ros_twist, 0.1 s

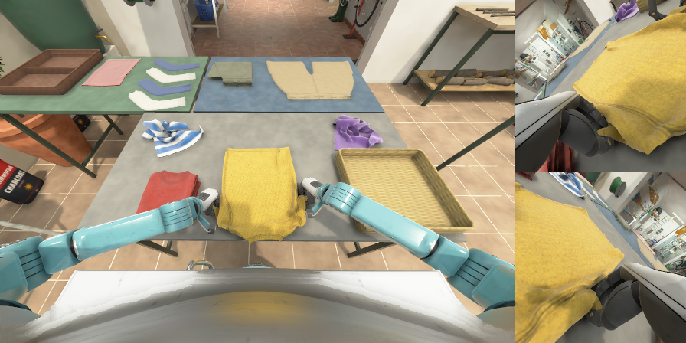R 406 -188 816, 0 0 -100, 96 27 0, 20, tips 15 27 124, 21 63 125, 4 60 125. L 360 163 817, 0 0 -100, -97 25 0, 20, tips 16 -28 124, 21 -62 126, 4 -65 125. Base. Head 0 56. Camera 114 0 1433, 56 0 -83, 0 -100 0

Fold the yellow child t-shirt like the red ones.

right_twist: {linear: {x: 0.000, y: 0.000, z: 0.000}, angular: {x: 0.00, y: 0.00, z: 0.00}}
right_gripper: {position: 0.012}
right_thumb: {thumb_x: 0.001, thumb_y: 0.015, thumb_z: 0.000}
right_index: {index_x: 0.000, index_y: -0.011, index_z: 0.000}
right_middle: {middle_x: 0.000, middle_y: -0.015, middle_z: 0.000}
left_twist: {linear: {x: 0.000, y: 0.000, z: 0.000}, angular: {x: 0.00, y: 0.00, z: 0.00}}
left_gripper: {position: 0.012}
left_thumb: {thumb_x: -0.005, thumb_y: -0.011, thumb_z: 0.000}
left_index: {index_x: 0.000, index_y: 0.015, index_z: 0.000}
left_middle: {middle_x: 0.000, middle_y: 0.012, middle_z: 0.000}
cmd_vel: {linear: {x: 0.000, y: 0.000}, angular: {z: 0.00}}
head: {pan: 0.00, tilt: 0.00}
